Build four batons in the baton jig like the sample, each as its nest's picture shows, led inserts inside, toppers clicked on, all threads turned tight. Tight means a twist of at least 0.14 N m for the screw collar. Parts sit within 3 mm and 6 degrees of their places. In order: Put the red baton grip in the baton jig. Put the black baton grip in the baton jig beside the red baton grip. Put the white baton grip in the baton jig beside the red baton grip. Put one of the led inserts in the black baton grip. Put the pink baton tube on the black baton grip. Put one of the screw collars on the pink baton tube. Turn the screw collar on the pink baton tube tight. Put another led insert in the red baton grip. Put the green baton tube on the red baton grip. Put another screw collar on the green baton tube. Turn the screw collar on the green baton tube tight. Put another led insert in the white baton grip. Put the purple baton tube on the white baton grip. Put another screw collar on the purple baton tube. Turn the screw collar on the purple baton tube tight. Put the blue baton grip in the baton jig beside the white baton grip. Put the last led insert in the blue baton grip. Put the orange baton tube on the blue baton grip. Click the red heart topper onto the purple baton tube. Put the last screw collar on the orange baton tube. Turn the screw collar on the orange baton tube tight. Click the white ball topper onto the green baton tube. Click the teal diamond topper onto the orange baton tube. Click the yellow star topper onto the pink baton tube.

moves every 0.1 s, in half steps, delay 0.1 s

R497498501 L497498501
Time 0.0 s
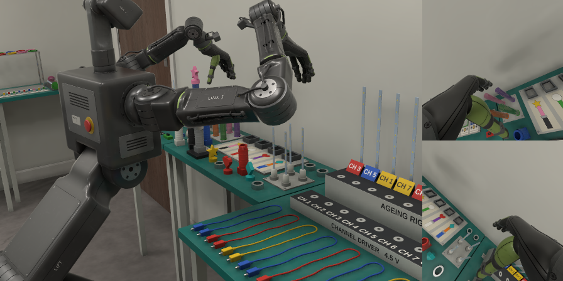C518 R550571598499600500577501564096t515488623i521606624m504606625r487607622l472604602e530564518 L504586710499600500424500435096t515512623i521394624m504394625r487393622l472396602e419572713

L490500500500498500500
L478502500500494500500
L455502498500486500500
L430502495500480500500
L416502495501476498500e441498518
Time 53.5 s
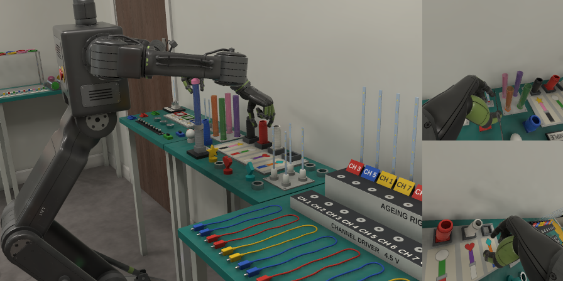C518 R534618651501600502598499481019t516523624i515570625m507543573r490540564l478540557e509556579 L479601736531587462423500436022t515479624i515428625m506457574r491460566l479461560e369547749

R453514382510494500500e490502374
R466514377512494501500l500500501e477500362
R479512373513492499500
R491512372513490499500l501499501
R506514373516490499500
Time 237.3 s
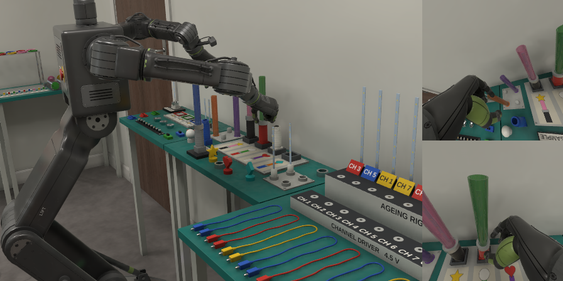C518 R540619675492584553599501514018t514524624i515569625m506544572r490540565l479539558e509560573 L494590709500600501439500421021t515478624i515428625m507456574r490460566l479461560e425537744

R560484410496482499500t501505500i501494499m500500501r500501500l500501500e502456431
R570486403496482499500t500495501i499505501m500500502r500500502l500500501e498456436
R569488397496482499500e496456443
R563488395497484498500
R557490396497486498500
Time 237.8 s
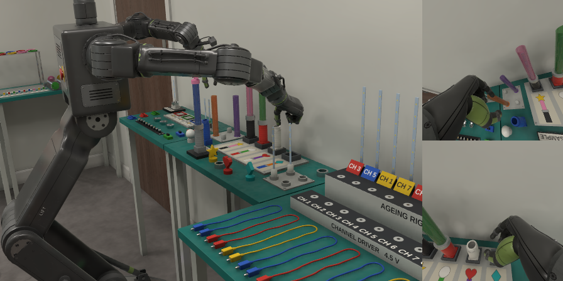C518 R557616649485586548596501528016t515525624i515569625m506543574r490540566l478539559e509549556 L494590709500600501439500421021t515478624i515428625m507456574r490460566l479461560e425537744

R550496393496488499500
R546498388497488498500
R530510387498490499500
R514520393498492499500
R488536416498492499500
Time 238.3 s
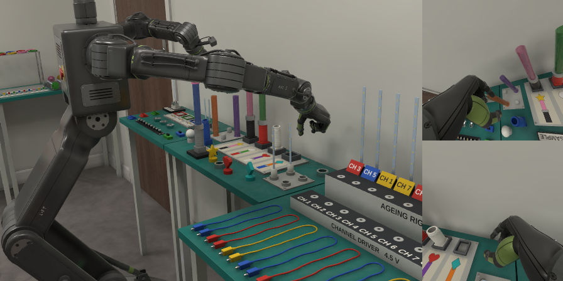C518 R569616622482588545593501537018t515524624i515570625m506543574r490540566l478539559e504550540 L494590709500600501439500421021t515478624i515428625m507456574r490460566l479461560e425537744

R466550444498494499500
R447558478e484512474
R438558501498498499500
R449546511
R462530513
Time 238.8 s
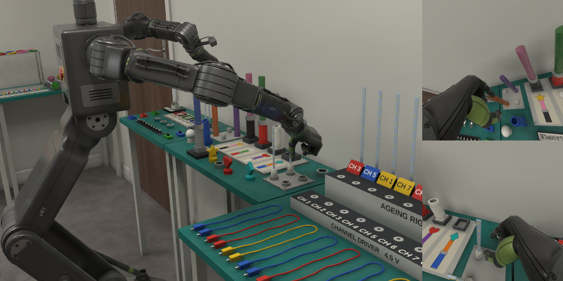C518 R560630609481588543591500540018t515524624i515570625m506543574r490540566l478539559e498556530 L494590709500600501439500421021t515478624i515428625m507456574r490460566l479461560e425537744

R479514510
hold
R497498501
hold
R497498501t500503500i500497500
R495506507t500505499i500496499
R494518513t500503500i500498500
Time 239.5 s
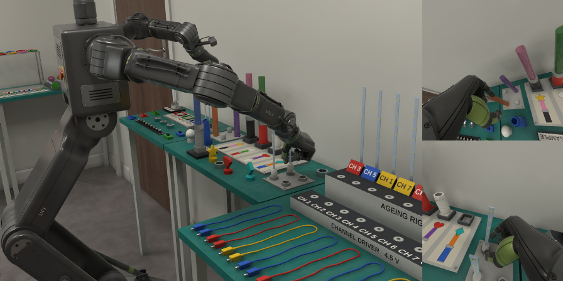C518 R555634611481588543591500541017t515524624i515569625m506543574r490540566l478539559e498556530 L494590709500600501439501421021t515478624i515428625m507456574r490460566l479461560e425537744

R491526513t500504499i500496499r500500499
R494524508t500499500i500500501r500501500
R497514505t500503499i500497499r500500499
Rt500498501i500501500r500500501
R496498499500500500500
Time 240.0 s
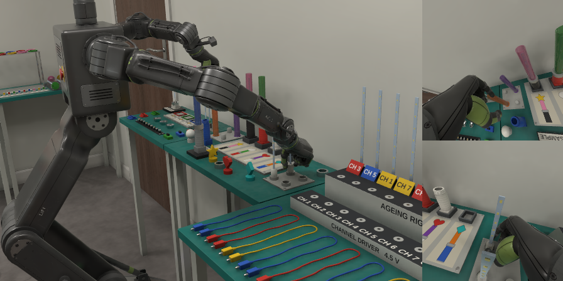C518 R554640613480588543591501541011t515528624i515566625m506543574r490540566l478539559e499559533 L494590709500600501439500421021t515478624i515428625m507456574r490460566l479461560e425537744

Rt500500501i500499501
R497498501t500505500i500497500
Rt500506500i500496500
Rt500505500i500495500
R498498499t500501500i500499500
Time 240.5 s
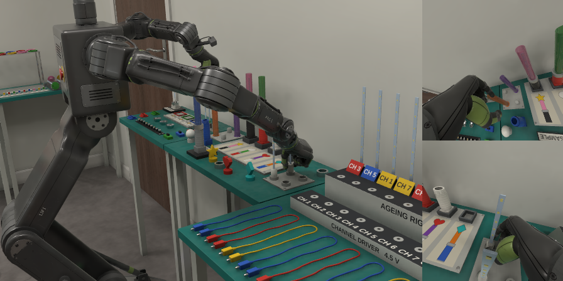C518 R554640613480588543591501541008t515531624i515564625m506543574r490540566l478539559e499559533 L494590709500600501439500421021t515478624i515428625m507456574r490460566l479461560e425537744

Rt500506498i500494498m500500499r500500499l501500499
Rt501511496i502489496m500500497r500500497l501500497
Rt501514495i502487495
Ri502488496m500500497r500500497l501500497
Rt501514496i502487496m500500497r500500497l501500497
